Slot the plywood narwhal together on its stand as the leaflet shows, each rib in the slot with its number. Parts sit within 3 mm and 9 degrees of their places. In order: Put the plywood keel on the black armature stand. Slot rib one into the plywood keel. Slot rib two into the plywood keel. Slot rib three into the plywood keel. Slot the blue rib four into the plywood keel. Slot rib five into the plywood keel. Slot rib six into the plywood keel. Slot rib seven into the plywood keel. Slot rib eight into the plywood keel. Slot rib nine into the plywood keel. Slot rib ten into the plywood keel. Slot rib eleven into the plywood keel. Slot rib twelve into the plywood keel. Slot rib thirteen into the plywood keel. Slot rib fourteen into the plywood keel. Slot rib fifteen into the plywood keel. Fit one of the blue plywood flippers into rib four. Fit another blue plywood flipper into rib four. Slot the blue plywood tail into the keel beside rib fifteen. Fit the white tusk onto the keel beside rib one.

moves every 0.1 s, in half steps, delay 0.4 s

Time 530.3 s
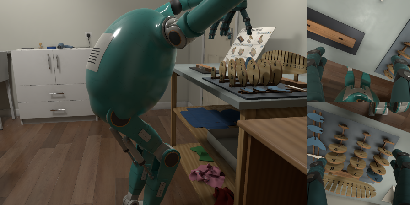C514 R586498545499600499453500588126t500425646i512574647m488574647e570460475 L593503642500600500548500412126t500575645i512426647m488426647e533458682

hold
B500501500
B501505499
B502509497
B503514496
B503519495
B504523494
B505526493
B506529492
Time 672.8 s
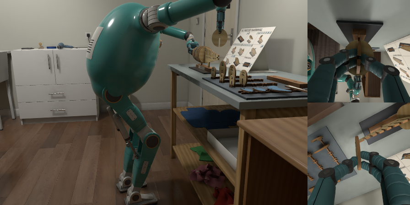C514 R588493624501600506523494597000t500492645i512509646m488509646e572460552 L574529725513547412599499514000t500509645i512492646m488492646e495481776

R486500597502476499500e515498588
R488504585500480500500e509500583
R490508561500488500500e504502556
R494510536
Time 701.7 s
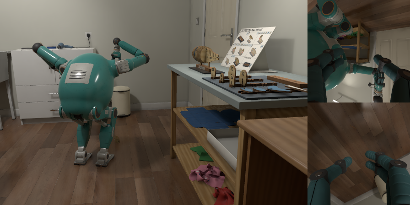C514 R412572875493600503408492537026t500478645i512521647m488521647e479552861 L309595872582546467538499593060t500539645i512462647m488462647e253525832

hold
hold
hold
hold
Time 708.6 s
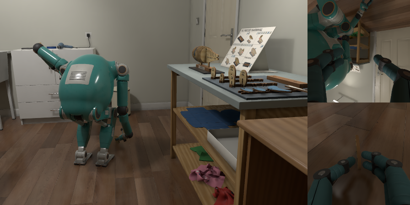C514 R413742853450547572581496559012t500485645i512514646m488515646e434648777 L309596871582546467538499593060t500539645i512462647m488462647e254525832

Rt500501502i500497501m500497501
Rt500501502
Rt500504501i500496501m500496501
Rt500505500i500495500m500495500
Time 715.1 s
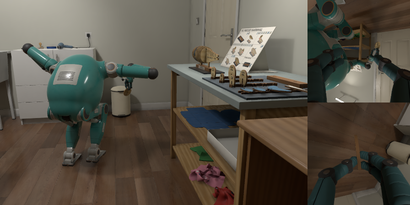C514 R438619860482589543449455573000t500491645i512508646m488509646e495573776 L286596868583546467537499593060t500539645i512462647m488462647e231525828

B497508500
hold
hold
B500500500
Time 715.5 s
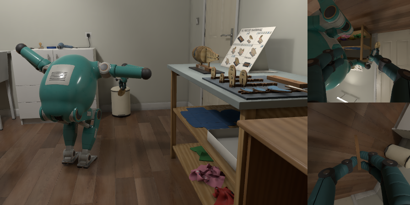C514 R425619858482589543448455573000t500491645i512508646m488509646e481573775 L273596866583546467537499593060t500539645i512462647m488462647e217525826

R500496500 L500496500
R500488500e499486498 L499488498e499490498
R500480500e499474498 L500480500e498482497
R499472498e499464498 L500474500e495478496
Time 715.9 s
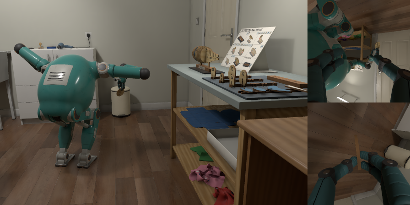C514 R424619857482589543448455573000t500491645i512508646m488509646e481573774 L272596866583546467537499593060t500539645i512462647m488462647e217525826

R500466500e499458496 L500468500e492474493
R500458500e499450496 L499458498e491468491
R500452500502500499500e498444497 L499452498502500499500e493464490
R500446500e499444498 L500446500e495460489
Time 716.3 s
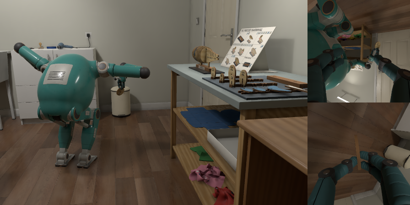C514 R423616857482589543448454573000t500491645i512508646m488509646e481569774 L272592866583546467537499593060t500539645i512462647m488462647e216521825

R500450500e499446498 L501450502e493464490
R500456500e498446497 L500458500e491468491
R500460500e498444497 L500462500e491470494
R500460500e498442497 L500460500e491470494
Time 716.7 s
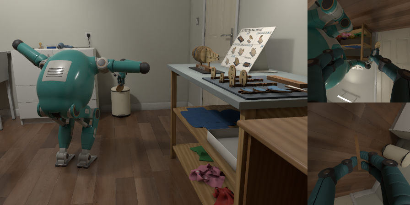C514 R423606857482588544448454572000t500491645i512508646m488509646e480557774 L272582865583546467537499593060t500539645i512462647m488462647e215514823

R500458500e498442497 L500458500e491470491
R500460500e499446498 L500460500e492472493
R500464500e499448498 L500464500e492472493
R500464500e499448498 L500464500e492472493
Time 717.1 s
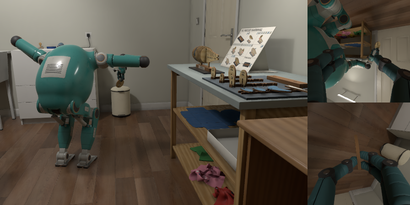C514 R423597857482588543448454572000t500491645i512508646m488509646e480548773 L272574865583546467538498593060t500539645i512462647m488462647e213508822

R500460500e499448498 L500460500e492472493
R500458500e499446498 L501460502500498500500e492470493
R500458500e497444500 L501458502e492470493
R500456500e497442500 L498456501e494468495
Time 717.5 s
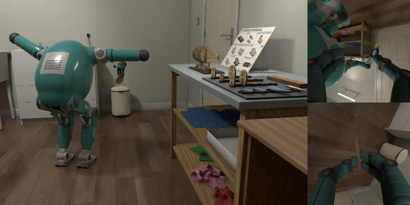C514 R423588857482588543448454572000t500491645i512508646m488509646e480533773 L272564865583546467538499593060t500539645i512462647m488462647e211501821

R500458503e497442500 L500458500e494470495
R501458502e497444500 L500458500e494470495
R500456500e499444498 L500456500e495470496
R500456500e497444500 L498456501e496468495
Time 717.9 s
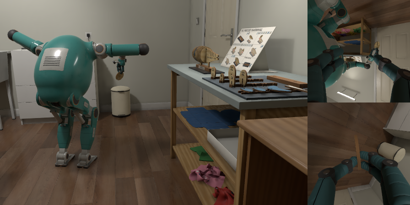C514 R423580857482588543448454572000t500491645i512508646m488509646e479524773 L272556865583546468537499593060t500539645i512462647m488462647e210496820

R500460500e497448500 L500460500e496470495
R500458500e499452498 L500460500e496472495
R500460500e499454498 L501460502e496472495
R500462500e499454498 L500462500e496472495
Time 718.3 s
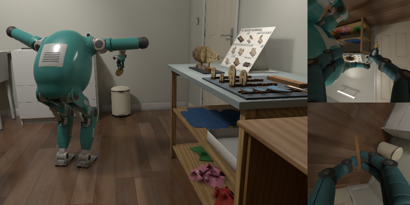C514 R423570858482588544448454572000t500491645i512508646m488509646e479512773 L272547865583546468537499593060t500539645i512462647m488462647e209489819

R500462500e499458498 L500464500e495474496
R500460500e499458498 L500460500e495472496
R500454500e499458498 L500454500e496468495
R500458500e499466498 L500458500e496472495
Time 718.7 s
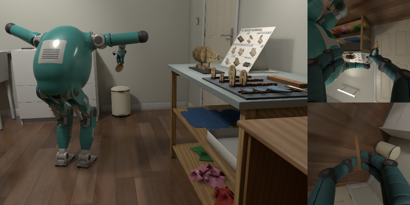C514 R423561857482588543448454572000t500491645i512508646m488509646e478501773 L272538866583546467537499593060t500539645i512462647m488462647e208483818

R500464500e500474497 L498466501e495478496
R500462500e500476497 L500462503e495476496
R500460500e500476497 L501458502e494474495
R500464500e500480497 L499462498e494478495
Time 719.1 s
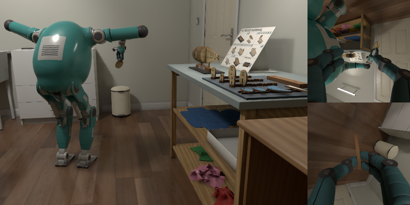C514 R424552858482588544448454572000t500491645i512508646m488509646e478491773 L272529866583546467537499593060t500539645i512462647m488462647e207477817

R500468500e499486498 L499468498e494484495
R500476500e499490498 L500478500e495492496
R500486500498500501500e499494498 L501486502e496498498
R500494500e499498498 L500494500498498501500e498500497
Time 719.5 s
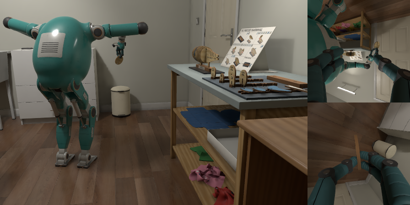C514 R423544857482588543448454572000t500491645i512508646m488509646e478486772 L272520866583546467537499593060t500539645i512462647m488462647e206472816

R500498500 L500498500
L500500500500500500500
hold
hold
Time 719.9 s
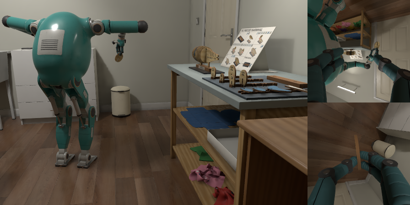C514 R423539857482588543448454572000t500491645i512508646m488509646e478484772 L272515866583546467538499593060t500539645i512462647m488462647e205470815

hold
R482492503501496494500
R459488505501494492500
R431480508502488486500
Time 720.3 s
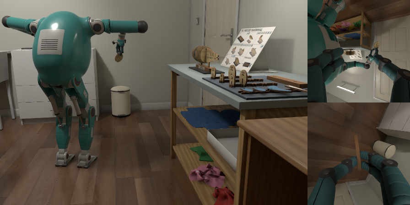C514 R423539857482589543449454573000t500491645i512508646m488509646e478484772 L272515866583546467537499593060t500539645i512462647m488462647e205470815

R411472510503484480500
R402458512502480476500
R404448511504480475500
R411436510504480475500
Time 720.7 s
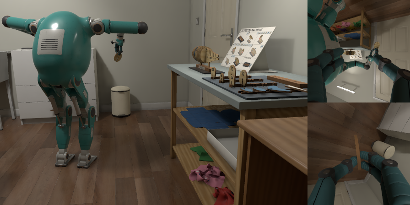C514 R418537858484589543444456571000t500491645i512508646m488509646e476490780 L272515866583546467537499593060t500539645i512462647m488462647e205470815

R420426509504480475500e426462623
R431416508504480475500t500520489i500481490e435416602
R440408506503480478500e442386577
R448404506503480478500e446372554
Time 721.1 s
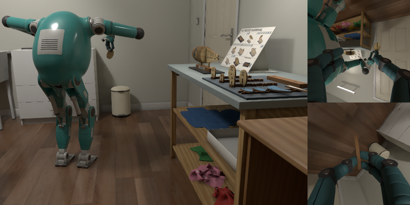C514 R400530860493590543429465561000t500491645i512508646m488509646e468496802 L272515866583546467537499593060t500539645i512462647m488462647e205470815

R452402505503480478500e447370536
R456408505503482480500e449376518
R461418504503484483500e454388504 Le500500500
R472440503503488488500e465412493
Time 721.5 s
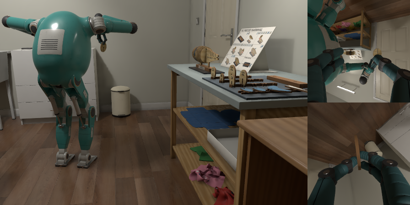C514 R385512862503589545416478549000t500491645i512508646m488509646e454481824 L272515866583546467537499593060t500539645i512462647m488462647e205470815

R483466500502494493500e479444491
R493480500e490470493
R498492501500498500500
hold
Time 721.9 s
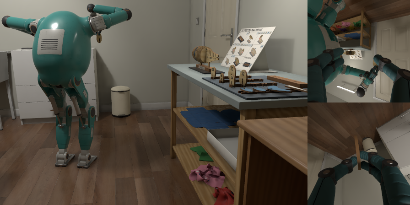C514 R376493864511587548407491537000t500491645i512508646m488509646e443454829 L272515866583546467537499593060t500539645i512462647m488462647e205470815

hold
hold
B500499499
B500497498
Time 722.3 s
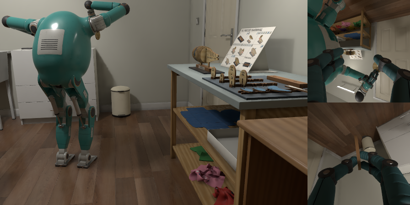C514 R373488864512586549406494534000t500491645i512508646m488509646e440447828 L272515866583546467537499593060t500539645i512462647m488462647e205470815

B500495496
R502500499 B499494495
B499492494
B499490492
B500487490
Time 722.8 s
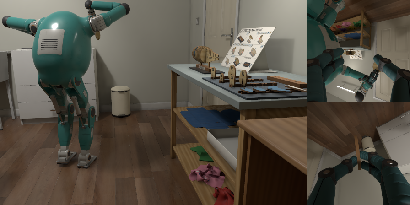C514 R374488864512586549406494534000t500491645i512508646m488509646e441447828 L273515866583546467538499593060t500539645i512462647m488462647e205470816

B500486489
B499484488
B498482486
B498480484
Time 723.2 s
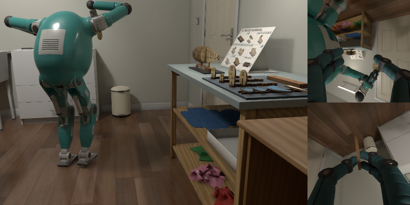C514 R380488861513586549407494536000t500491645i512508646m488509646e448447824 L279515866582546465540499592060t500539645i512462647m488462647e212470818

B499479483
B499478482
B498476481
B498474480
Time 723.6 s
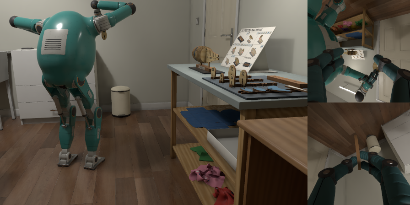C514 R390488859515586549408494539000t500491645i512508646m488509646e455447819 L289515867581546462543499590060t500539645i512462647m488462647e219470820

B498472479
B498471478
B498470476
B498469475
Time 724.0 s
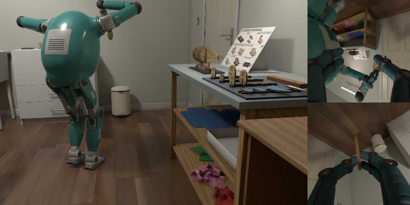C514 R407488852518586548411494545000t500491645i512508646m488509646e471447807 L306515867578546457548499588060t500539645i512462647m488462647e236470825

B497468474
B497466474
B497465473
B498464472
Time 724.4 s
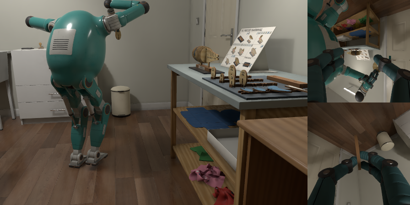C514 R423488845521586546414494550000t500491645i512508646m488509646e483447798 L324515865575546453553499585060t500539645i512462647m488462647e249470828

B497464471
B497463471
B497462470
B497461469
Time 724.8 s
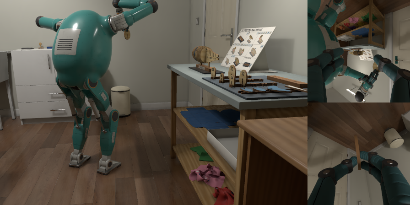C514 R444488834524586545418494557000t500491645i512508646m488509646e500447782 L347515862571546447560499580060t500539645i512462647m488462647e269470831

B497460469
B497460469
B497460469
B496460468
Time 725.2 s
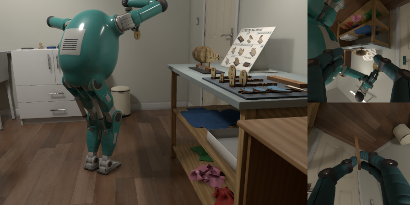C514 R469488818529586542424494565000t500491645i512508646m488509646e521447758 L375515856566546440568499574060t500539645i512462647m488462647e297470832

B496459468
B497459468
B497459468
B497459468
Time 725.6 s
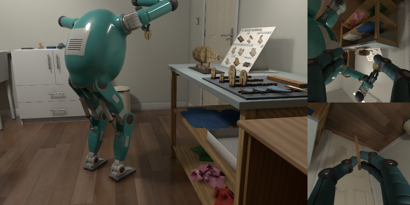C514 R491488800532586539430494572000t500491645i512508646m488509646e538447736 L401515847560546434574499567060t500539645i512462647m488462647e322470831

B497460468
B496460468
B496460469
B497460469
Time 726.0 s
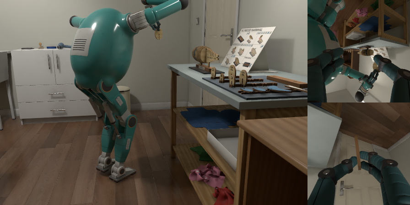C514 R510488783536586536437494577000t500491645i512508646m488509646e548447718 L424515837554546429580499560060t500539645i512462647m488462647e340470828

B497461470
B497462470
B497463470
B497464471
